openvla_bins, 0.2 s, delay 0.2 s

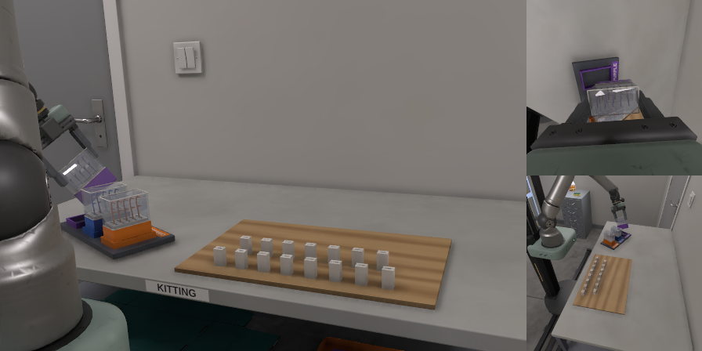R -389 -18 1112, 53 75 40, 56 -66 51, 78. Base. Camera 359, -5 -97 -23

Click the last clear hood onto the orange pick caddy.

131 130 128 123 123 149 170 128 128 128
